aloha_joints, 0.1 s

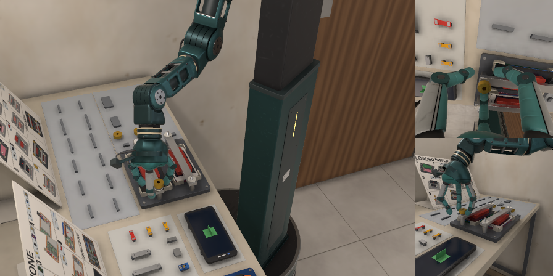R joints -96 21 70 23 -58 143, -2 469 68, 0 -2 -100, 59 -81 1, 48, tips 0 -29 152, 26 15 152, -33 19 154. Torso joints 825. Base. Camera -661 1200 1030, 43 -64 -63, -81 -58 3
[-1.671, 0.364, 1.220, 0.401, -1.009, 2.496, 0.33, 0.000, -0.029, 0.152, 0.026, 0.015, 0.152, -0.033, 0.019, 0.154, 0.825, 0.000, 0.000, 0.000]

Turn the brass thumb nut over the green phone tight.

[-1.735, 0.283, 1.351, 0.369, -1.025, 2.551, 0.28, 0.000, -0.030, 0.153, 0.026, 0.015, 0.152, -0.026, 0.015, 0.153, 0.825, 0.000, 0.000, 0.001]
